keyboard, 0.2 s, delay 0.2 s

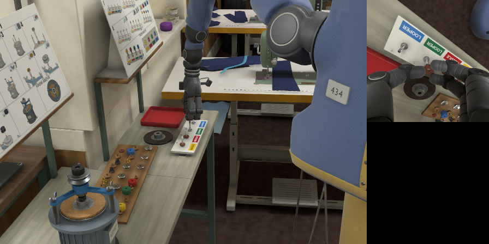R -7 860 1792, -7 99 -9, 30 -6 -95, 8, tips 0 -17 159, 15 14 160, -15 14 161. Base. Camera 936, -2 44 90, 100 4 0

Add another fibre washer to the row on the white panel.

> a2 f3 w2 x8
